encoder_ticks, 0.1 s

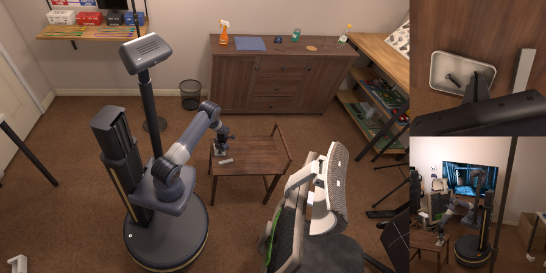R joints -69 72 71 0 36 17, 244 486 517, 0 1 -100, 79 -61 0, 4. Torso joints 335. Base. Camera 369 -525 1783, -16 65 -74, 96 27 4
1260,2873,2851,2047,2460,2243,4,335,0,0,2048

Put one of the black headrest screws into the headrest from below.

1258,2872,2850,2046,2464,2274,0,335,0,0,2048
